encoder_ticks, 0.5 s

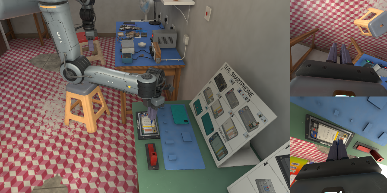R joints 1 1 68 89 -77 -90 -153, 235 -532 87, -1 0 -100, -31 -95 0, 7. L joints 74 18 -102 85 -72 -13 119, 455 70 191, -1 0 -100, 62 79 -1, 15. Torso joints 643. Base. Camera -405 -906 721, 68 44 -58, 56 -83 3
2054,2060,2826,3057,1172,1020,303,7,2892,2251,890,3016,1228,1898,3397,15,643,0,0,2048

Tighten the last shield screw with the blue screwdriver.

2036,2063,2806,3058,1189,1042,322,0,2892,2252,890,3017,1228,1898,3397,15,642,0,0,2048
